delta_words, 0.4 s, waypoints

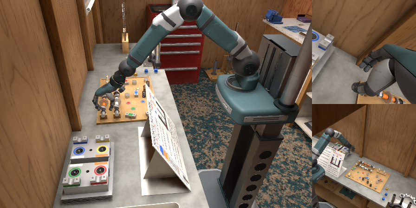R -233 667 898, -1 100 -7, -99 -1 10, 39, tips 15 20 124, 23 74 125, 7 74 125. Base. Camera 846, 1 58 81, 100 -2 0

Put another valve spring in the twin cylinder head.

R right 44 down 9 away 152 tipaway 1 cw 13 tipright 1t500500500i500500500m500500500 B500500500
